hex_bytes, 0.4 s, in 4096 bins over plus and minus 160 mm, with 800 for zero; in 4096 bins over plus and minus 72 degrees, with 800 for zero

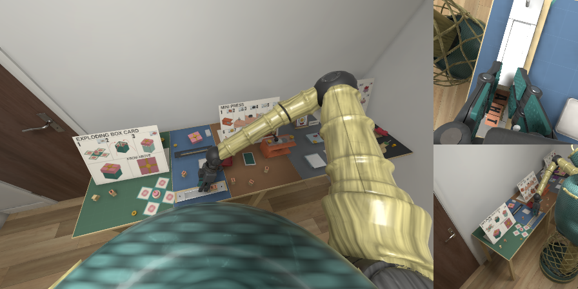R -74 749 308, -29 93 -24, -24 17 96, 21. Base. Camera 819, 0 78 62, 100 0 0

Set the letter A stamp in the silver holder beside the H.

7E5803808800800800DA8800800800
